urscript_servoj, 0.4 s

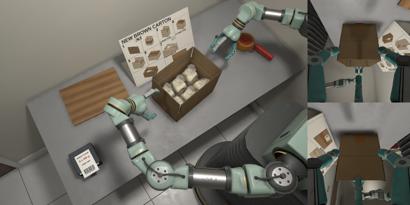R joints 82 47 -91 74 -75 77 25, 575 -201 188, 1 67 -74, -86 38 34, 103, tips 0 -60 147, 52 30 147, -52 29 146. L joints 84 49 -78 64 -87 102 11, 580 277 260, -1 -67 -74, 87 36 -34, 103, tips 0 60 147, 51 -30 146, -51 -30 147. Torso joints 420. Base. Camera 248 560 1252, 29 -27 -92, -68 -73 0
servoj([1.4326, 0.8122, -1.5881, 1.2940, -1.3021, 1.3386, 0.4351]) # right
rq_move(70) # right
set_thumb([0.000, -0.060, 0.147]) # right
set_index([0.052, 0.030, 0.147]) # right
set_middle([-0.052, 0.029, 0.146]) # right
servoj([1.4596, 0.8561, -1.3698, 1.1126, -1.5216, 1.7720, 0.1927]) # left
rq_move(70) # left
set_thumb([0.000, 0.060, 0.147]) # left
set_index([0.051, -0.030, 0.146]) # left
set_middle([-0.051, -0.030, 0.147]) # left
set_torso([0.420])
set_base([0.000, 0.000, 0.0000])

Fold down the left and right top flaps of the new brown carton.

servoj([1.4332, 0.8133, -1.5873, 1.3033, -1.3035, 1.3332, 0.4444]) # right
rq_move(69) # right
set_middle([-0.052, 0.030, 0.146]) # right
servoj([1.3268, 0.8413, -1.3591, 1.0792, -1.4999, 1.6631, 0.1420]) # left
rq_move(69) # left
set_index([0.052, -0.030, 0.146]) # left
set_base([0.000, 0.000, 0.0006])
